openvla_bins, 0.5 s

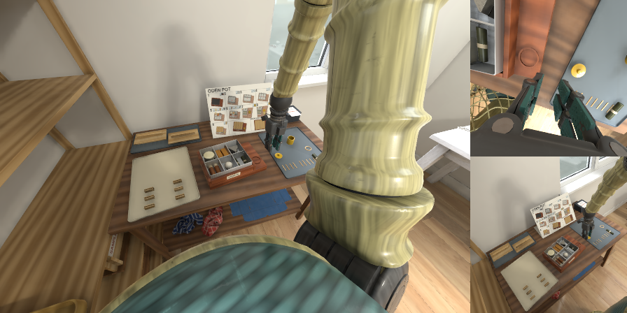R 183 -50 770, 2 75 66, 93 -25 27, 30. Head -33 46. Camera 652, 0 -70 -72

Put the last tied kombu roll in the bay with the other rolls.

222 118 139 116 135 130 69 128 128
